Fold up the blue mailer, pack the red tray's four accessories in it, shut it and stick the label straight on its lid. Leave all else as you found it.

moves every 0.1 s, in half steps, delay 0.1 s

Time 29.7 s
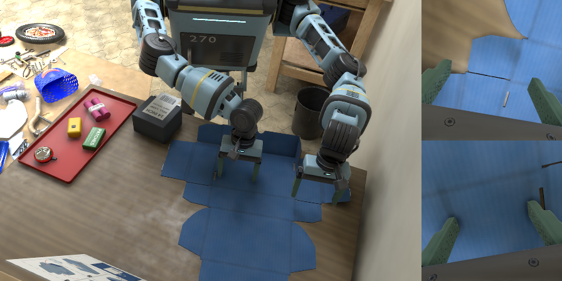C547 R528724421497598482401500517090e468658476 L576719396493598481402496517100e608672478

L496550495
L499532494
hold
hold
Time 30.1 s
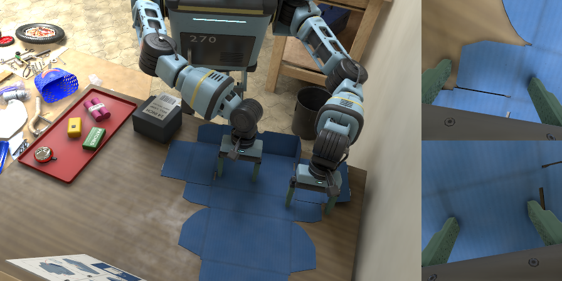C547 R528724421497598482401500517090e468658476 L576725396493597478402496517100e609675479

L491506498
L483502499
L480502500
L487502497
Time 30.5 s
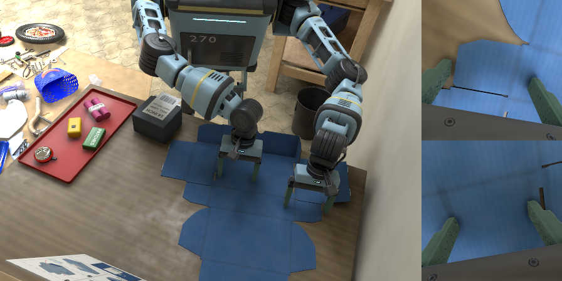C547 R528724421497598482401500517090e468658476 L574725397493597478402496517101e608675478

L490500497
L491494498
L491490498
L491488498
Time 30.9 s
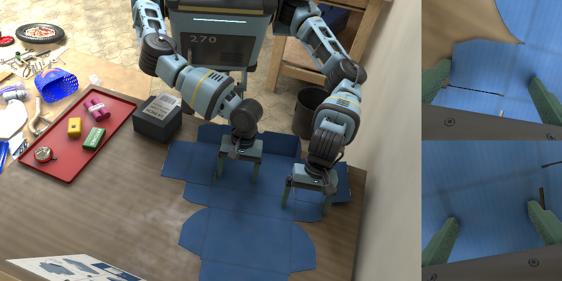C547 R528724421497598482401500517090e468658476 L573724397493597478402497517102e608675478

L488484499502500504500
L488480499502500507500
L488476499503500510500
L491474498503500510488
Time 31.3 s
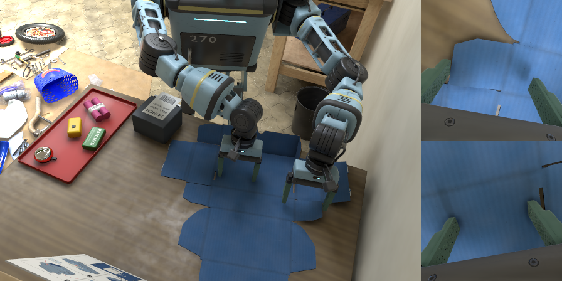C547 R528724421497598482401500517090e468658476 L573720397491597478402495517102e608673478

L488474499503500510500
L486472499503500510475
L480474500503500510500
L480486500504502511474
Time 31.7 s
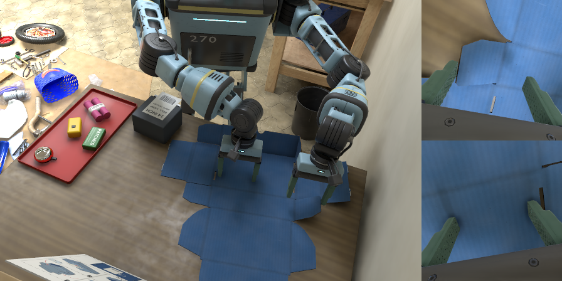C547 R528724421497598482401500517090e468658476 L572711397486597479402490517073e609670478

L509510494505502514500
L534534491505500519500
L541546489506500525500
L529544492507500528500
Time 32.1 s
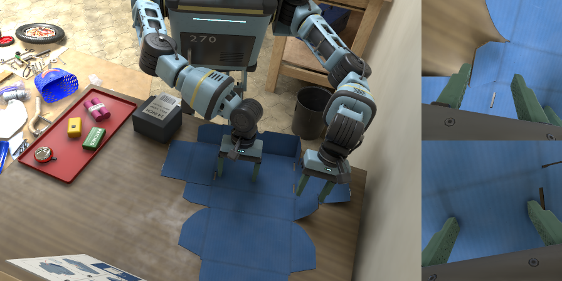C547 R528724421497598482401500517090e468658476 L577714396477595481403480517053e611672479

L515538494505500526500
L502532497503500522500
L486512499502500514500
L472488501e500492497
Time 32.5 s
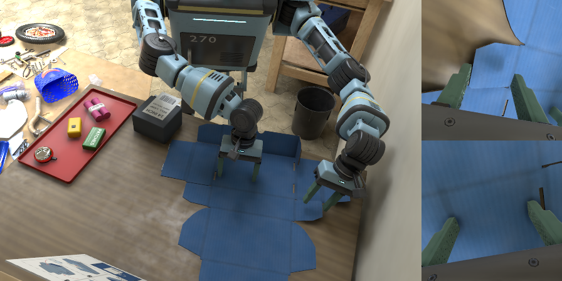C547 R528724421497598482401500517090e468658476 L580720395461590483408463516054e611676480

L460472502
L451466505
L442472506
L436482509505502506507
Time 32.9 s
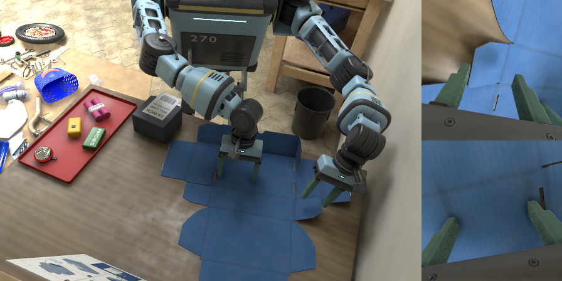C547 R528724421497598482401500517090e468658476 L575711396463591482407465515055e612672480

L436496509
L438512508
L438528508
L438540508506502509500
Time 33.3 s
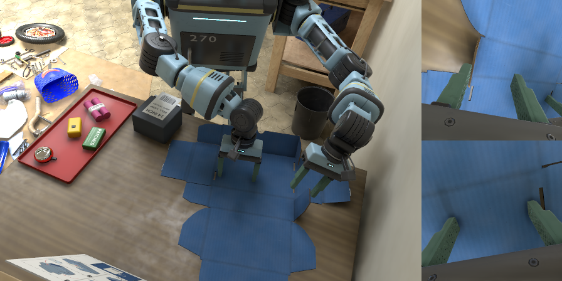C547 R528724421497598482401500517090e468658476 L565705398461590482408464516051e609671478

L445554506507502510500
L459564504507500510500
L463540499502500511500
L470534500500500510500
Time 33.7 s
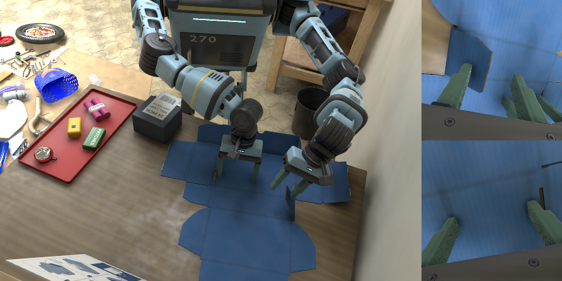C547 R528724421497598482401500517090e468658476 L553714400455588485411457515052e606677478

L480536500501500508500
L488534499502500507500e499512502
L494530498
L500522497
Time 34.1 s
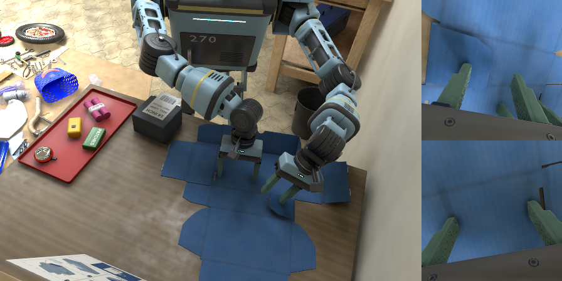C547 R528724421497598482401500517090e468658476 L550720401451586485413453515052e606680479

L500518497
hold
hold
L506492495501500498500
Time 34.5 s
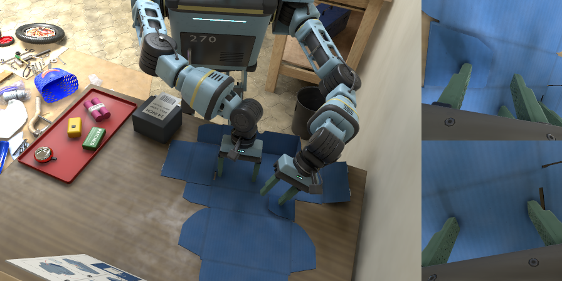C547 R528724421497598482401500517090e468658476 L550720401451586485413453515051e606681479

L515470494501500496500
L532454491500500490500
R500532500500500500493 L543456490498500486500
R500508503 L544464488498500483500
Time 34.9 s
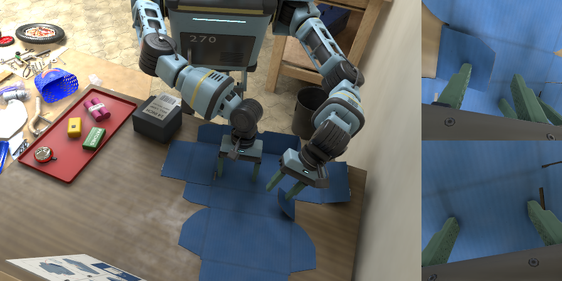C547 R528724421497598482401500517089e468658476 L556711400457589484410459516052e607675478

R501480506503500500480 L536470492499500484500
R501438508 L518462506500500480500
R499404512500504500487 L499454527499502474514
R494408528500518500500 L476474557500502470500
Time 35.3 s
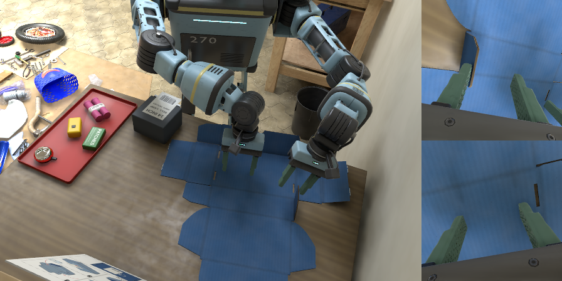C547 R528709424497599483402500520057e466651476 L560702403474595484404477517066e608669477

R488428542501534498494 L465504582503502470533e520494507
R481460551504550495500 L467528586502500471500
R477484560504560495495 L476538577498500476524
R476496565504564495500 L482554557498500483500
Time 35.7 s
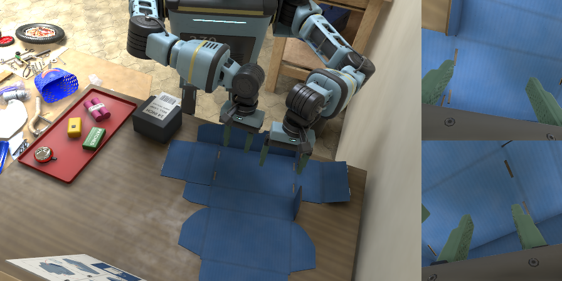C547 R524701436494599487417502556046e458643476 L553708420493598483402496517104e612669479

R476498565504566495494 L490564533500500490500
R474500563504566495500e463482502 L496570515
R474498563504566495494e466476505 L499566504501500498500
R476498565505566496500 L500556500
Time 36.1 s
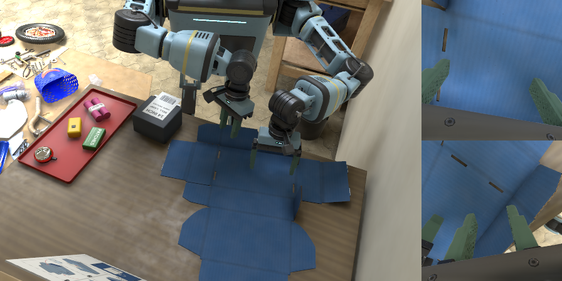C547 R518700450492599492454503589034e450638477 L553722423497599483401500517104e613676481

R476498565505566496494 L497546500
R474498563504566495500 L500526500
R476496562504564495497
R480498553504556495500
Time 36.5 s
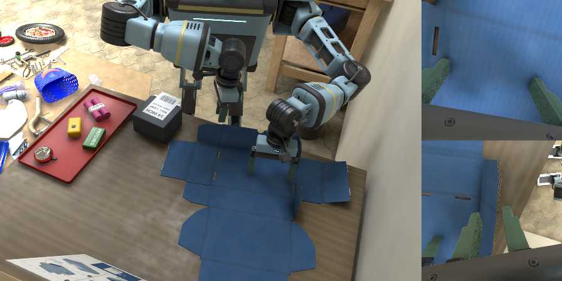C547 R514699463493600498496502600025e442635478 L552725423497598483401500517104e613678482

R486498542504544495500
R492500524504526498500
hold
hold
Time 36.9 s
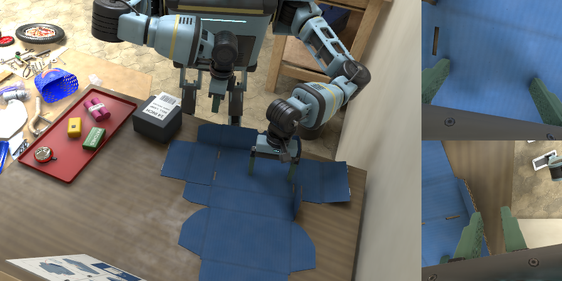C547 R511699469495600501518500598025e439634479 L552725423497598483401500517104e613678482

hold
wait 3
R501502496
hold
hold
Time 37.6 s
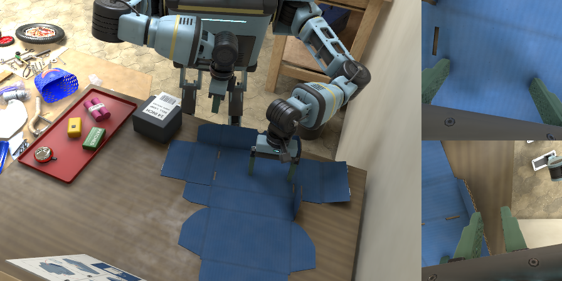C547 R512699468495600501517500598025e439634479 L552725423497598483401500517104e613678482

hold
R484518511499500504496e493496502 L500522500
R470540523498500509500 L500530500
R472562517496500509500 L500532500
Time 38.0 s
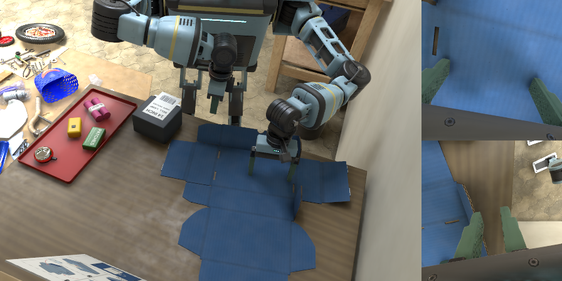C547 R508703471492600500517501598021e438635479 L552725423497598482401500517104e613678482

R479578501492498511522
R482578484482496511500
R485564466472496507536
R491538456478498493500
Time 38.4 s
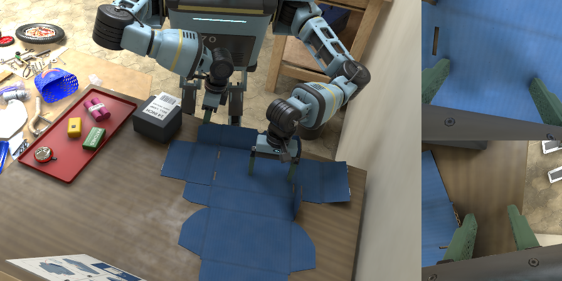C547 R504718469485598486515516598055e440639477 L552725423497598482401500517104e613678481

R496524449492500481530e460514502
R508506450506500469500e448518506
R518496456514500465529
R529492465520500470500
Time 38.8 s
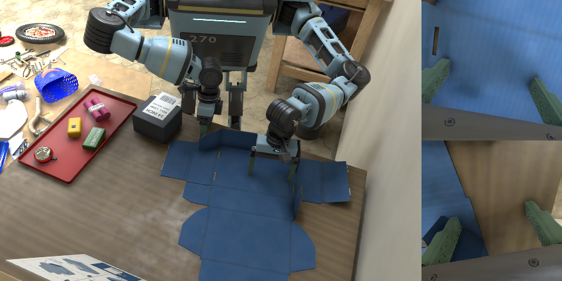C547 R506720459507599488518510598105e430644478 L552725423497598482401500517104e613679481

R539490469521498479506
R547494471513498483500
R553500473504498485484
R554502476499498492500
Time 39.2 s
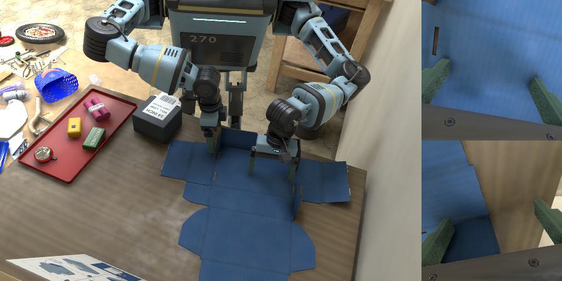C547 R516719453520598497517500598088e432649477 L552725423497598482401500517104e613679481

R550502478500500497476
R546502482
R540502490498500499470
R532502494
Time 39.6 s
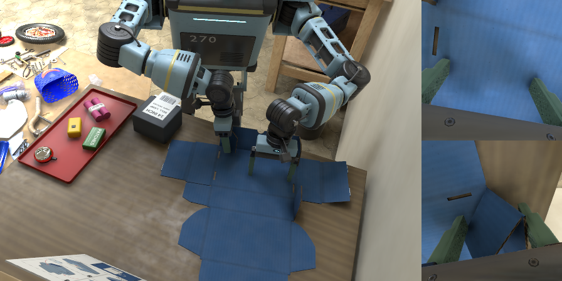C547 R525719451520598496517500598053e442651475 L552725423497598482401500517104e613679481

R525504494500500500469
R516504495
R509502494500500500490
R505502494500500500490
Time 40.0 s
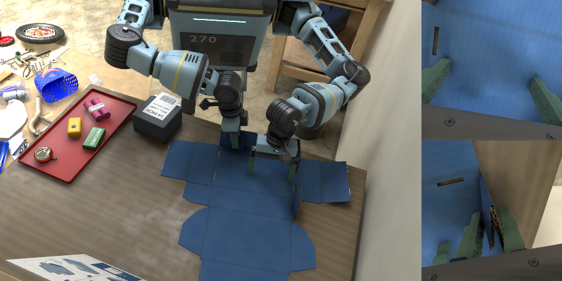C547 R529719450520598496517501598016e445652475 L552725423497598482401500517104e613679481

R502502494
R501502498
R501502498503500500493
R501502498503500500493
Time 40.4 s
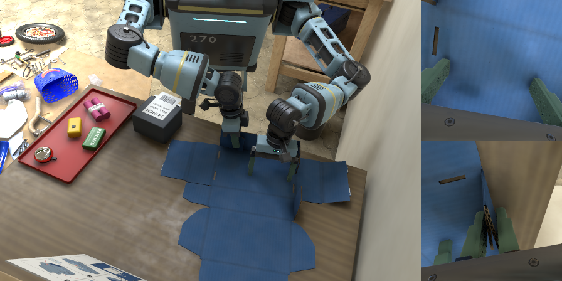C547 R529719449520598495518501598011e446652474 L552725423497598482401500517104e613678481

R503502502503498500495
R503502502503498500495
R502502504503498500495
hold
R502502504503498500500
R500502503503498500519
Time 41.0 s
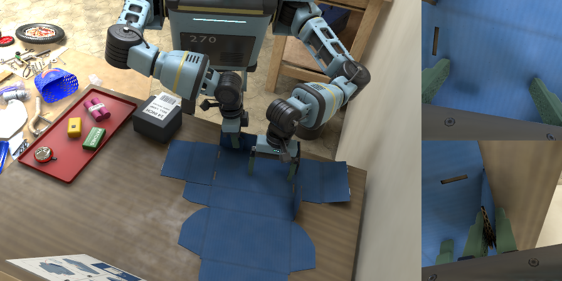C547 R529719449520598495518502598011e446651475 L552725423497598483401500517104e613679481

R499502502
R495496496503500500522
R490472493
R488444493503500500504
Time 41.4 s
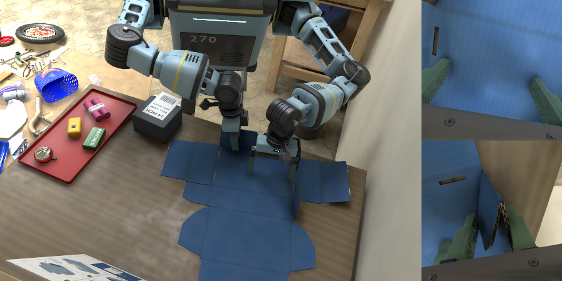C547 R528716450520598496518501598043e444650475 L552725423497598482401500517104e613679481

R482422491e478454509
R473416487500494500507
R459436481498472503500
R446466479495450506508
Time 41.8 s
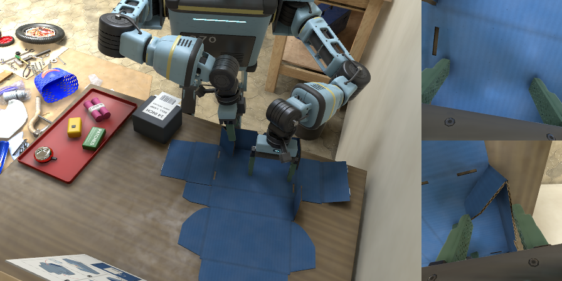C547 R522700448520598497508502600054e439642477 L552725423497598482401500517104e613679481

R441488478494440508500
R443500479494436508508
R446504479494434508500
R446504479494434508508
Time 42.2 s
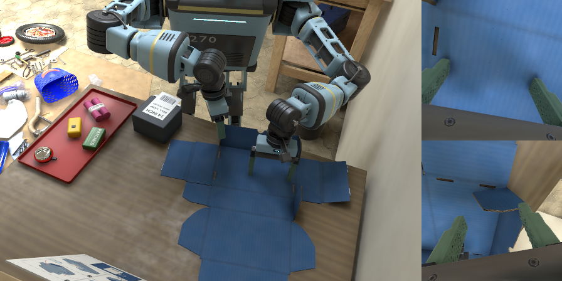C547 R510698445516599500467506594070e431643478 L552725423497598482401500517104e613679481

R446506479494434508500
R446512479494434508509e471504508
R446528482494434508500
R448544483494434508511
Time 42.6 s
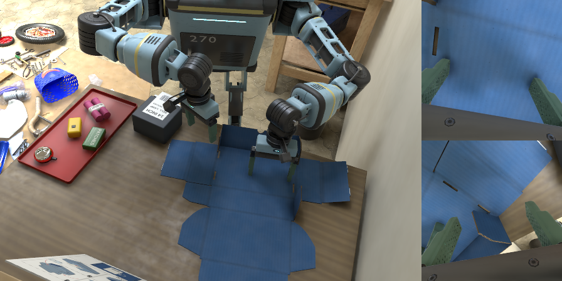C547 R498700441510600501425507566087e425645479 L552725423497598482401500517104e613678481

R449566484494434508500
R453578486494438505503
R467578490496456505500
R482570494498476503500
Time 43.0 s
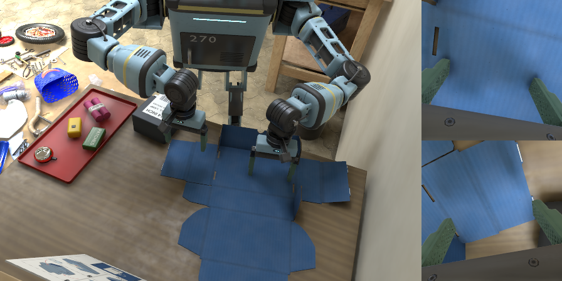C547 R487714439505600499403505525101e420654480 L552725423497598482401500517104e613678481

R495558496499488502500
R500544497
R501524496
hold
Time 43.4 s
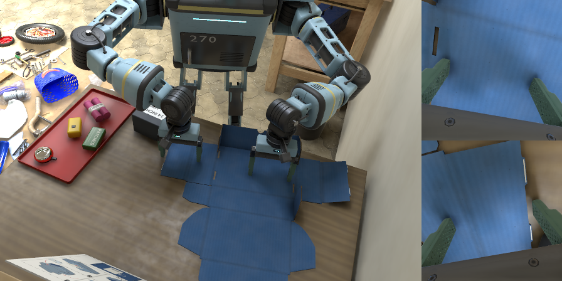C547 R486724438503600499401503517101e420658480 L552725423497598482401500517104e613678481

hold
R508506496 L500536500
R514504495 L500538500
R515504497e511496496
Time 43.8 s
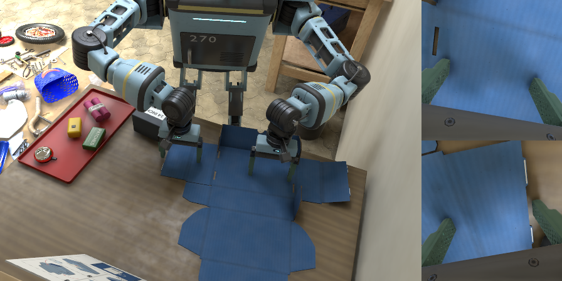C547 R486725438503600499401503517101e421658479 L552725423497598482401500517104e613679482

R515504497e511494496
R511502496
R511498496
R511492496
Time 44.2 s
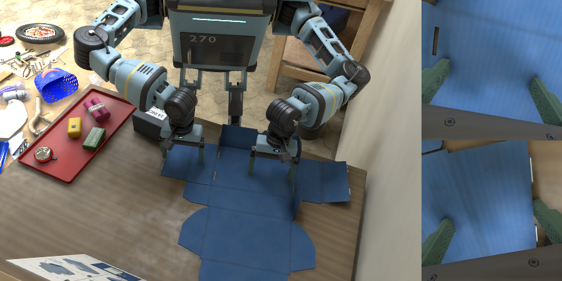C547 R487724438503600499401503517102e422657479 L552725423497598482401500517104e613679482

R511486496
R512480497499500494500
R515474497499500492500
R519468495500502490500
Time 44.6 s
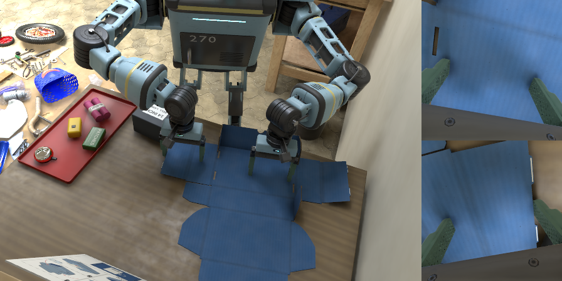C547 R488720438504600498402504517103e421655479 L552725423497598482401500517104e613679482

R525464494500502490500
R530464493498500489500
R536464492498500486500
R542470492
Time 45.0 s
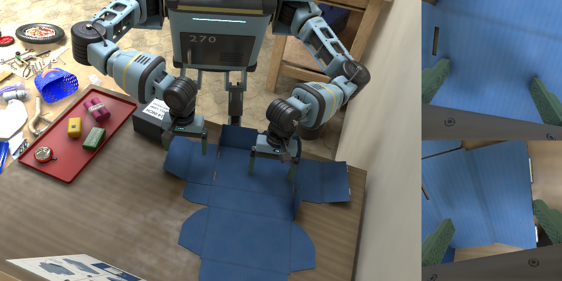C547 R491713438508600498402509517103e422653480 L552725423497598482401500517104e613679482

R543478490500500490500
R546484490
R537494491501500496500
R496506495502500504500
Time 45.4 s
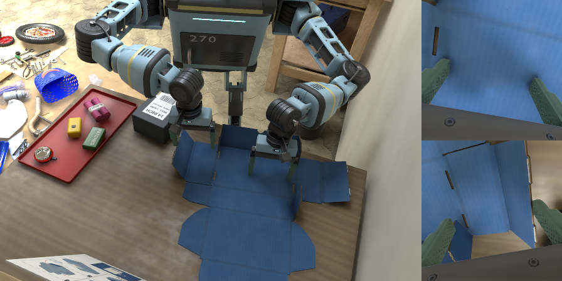C547 R498706436511599498402511517102e427650478 L552725423497598482401500517104e613679482

R456514492502500511500
R462510454501500508500
R491504416501500506500
R515506401
